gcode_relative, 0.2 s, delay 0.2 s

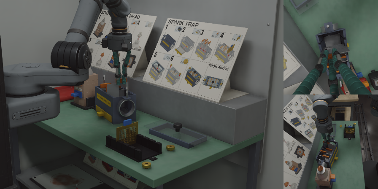R 557 108 162, 1 0 -100, -96 -26 -1, 14. Camera -563 -1228 625, 65 70 -29, 73 -68 1

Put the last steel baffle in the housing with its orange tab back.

G91 G1 X0.4 Y0.0 Z-12.9 A0.0 B0.0 C0.0 S0.3
